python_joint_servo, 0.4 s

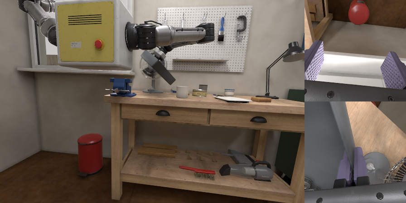R joints 111 57 -106 110 -46 61 -100, 474 -186 1147, -7 66 -75, 64 61 47, 3. L joints -11 128 29 97 129 -98 23, 416 417 1325, 0 0 -100, 0 100 0, 94. Torso joints 346. Base. Camera -631 -401 998, 97 18 -15, 19 -98 4
right.servo_j([1.945, 0.996, -1.849, 1.912, -0.799, 1.061, -1.747])
right.gripper.move(0.003)
left.servo_j([-0.192, 2.226, 0.508, 1.697, 2.247, -1.706, 0.410])
left.gripper.move(0.094)
torso.move(0.346)
base.move(0.000, 0.000, 0.000)

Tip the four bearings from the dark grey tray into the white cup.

right.servo_j([1.944, 1.157, -1.835, 1.895, -0.723, 0.977, -1.732])
right.gripper.move(0.000)
left.servo_j([-0.193, 2.226, 0.508, 1.698, 2.246, -1.704, 0.410])
